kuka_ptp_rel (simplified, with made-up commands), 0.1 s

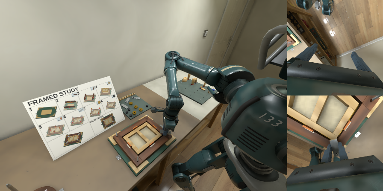R joints 99 46 -117 133 -103 74 93, 317 -168 872, 5 -5 -100, -7 -100 5, 21. L joints -19 123 29 124 119 -78 44, 349 290 1057, 0 0 -100, 0 100 0, 110. Torso joints 381. Base. Camera 482 296 1432, -6 -82 -57, -100 3 6

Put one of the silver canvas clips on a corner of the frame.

R: PTP_REL {A1 -0.35, A2 0.02, A3 -0.22, A4 -0.23, A5 -0.45, A6 -0.21, A7 -0.10}
R: GRIP(9.7)
